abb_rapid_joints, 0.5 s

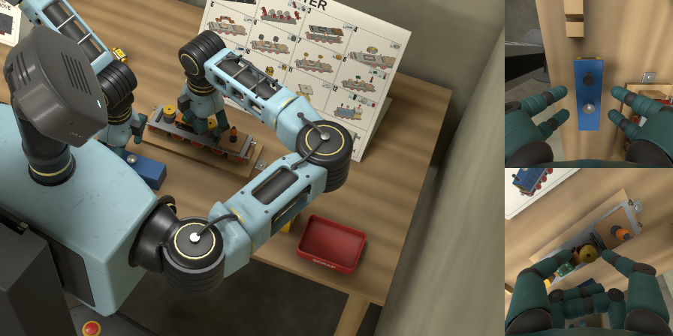R joints 89 22 -95 99 89 -85 -169, 429 -21 93, 0 0 -100, -40 -92 0, 41, tips 20 -31 130, 19 26 131, -19 -19 81, -19 12 105. L joints 119 28 -128 134 -86 56 106, 304 89 62, 0 0 -100, 98 17 0, 54, tips 19 35 118, 19 -35 118, -19 -35 118, -19 35 118. Torso joints 676. Base. Camera -388 -540 1459, 48 24 -84, 52 -85 6
T_ROB_R: MoveAbsJ [89.5,21.6,-94.6,99.4,88.6,-85.5,-168.6], vmax, fine, tool0;
T_ROB_R: g_MoveTo 40.6;
T_ROB_R: Set_thumb [19.6,-31.2,130.3];
T_ROB_R: Set_index [18.6,25.7,131.4];
T_ROB_R: Set_middle [-18.6,-19.2,81.0];
T_ROB_R: Set_ring [-18.6,12.0,104.7];
T_ROB_L: MoveAbsJ [118.9,28.0,-128.1,133.9,-86.4,56.1,106.4], vmax, fine, tool0;
T_ROB_L: g_MoveTo 53.6;
T_ROB_L: Set_thumb [18.6,35.2,117.9];
T_ROB_L: Set_index [18.6,-34.6,117.8];
T_ROB_L: Set_middle [-18.6,-34.8,117.8];
T_ROB_L: Set_ring [-18.6,34.9,117.9];
Set_torso [676.1];
Set_base [0.0,0.0,0.0];

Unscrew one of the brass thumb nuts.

T_ROB_R: g_MoveTo 29.0;
T_ROB_R: Set_thumb [18.6,-23.2,131.3];
T_ROB_R: Set_index [18.6,22.7,131.4];
T_ROB_R: Set_middle [-18.6,-21.3,85.3];
T_ROB_R: Set_ring [-18.6,21.1,91.7];
T_ROB_L: g_MoveTo 54.0;
T_ROB_L: Set_index [18.6,-34.0,117.8];
T_ROB_L: Set_middle [-18.6,-35.0,117.9];
T_ROB_L: Set_ring [-18.6,35.0,117.8];
Set_base [-0.1,0.0,0.0];
